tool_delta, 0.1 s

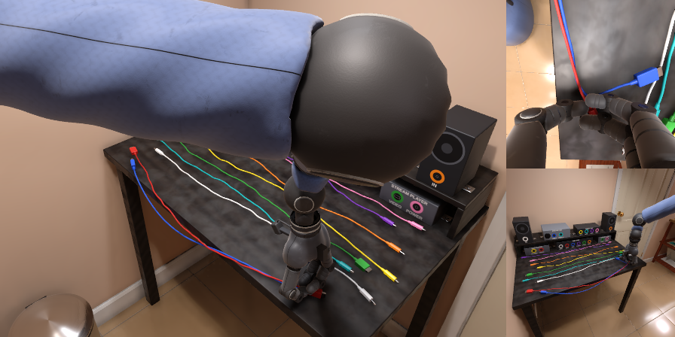R 126 764 585, 10 99 -6, 72 -3 69, 0, tips 0 -14 162, 15 1 158, -15 -6 149. Base. Camera 775, 1 60 80, 100 -1 0

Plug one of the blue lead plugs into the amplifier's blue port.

R501500501500501500500t500520485i500489494m500504506 B500500500
